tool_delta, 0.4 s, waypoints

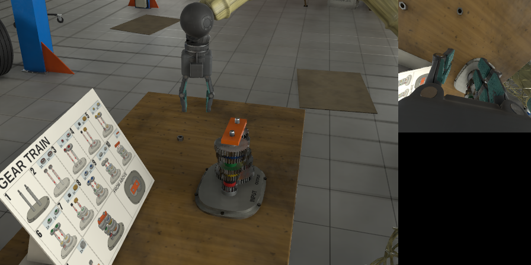R -4 506 1094, 0 100 -1, 100 0 0, 54. Base. Camera 688, 0 48 88, 100 -1 0

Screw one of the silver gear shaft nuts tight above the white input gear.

R612451607501500479500 B500500500
